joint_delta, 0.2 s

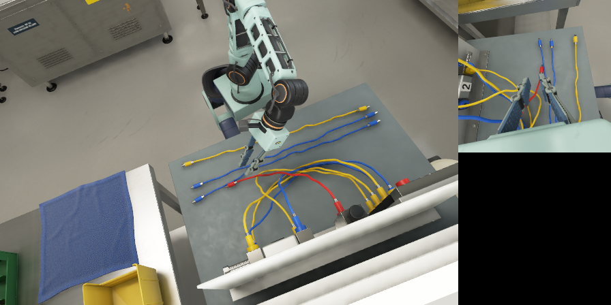R joints -36 6 -44 100 -31 71 87, 447 -196 136, 4 -57 -82, -100 -8 1, 24. Torso joints 89. Camera 803 -270 934, -47 5 -88, 45 87 -19

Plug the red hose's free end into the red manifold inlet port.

R535543482488543497523501
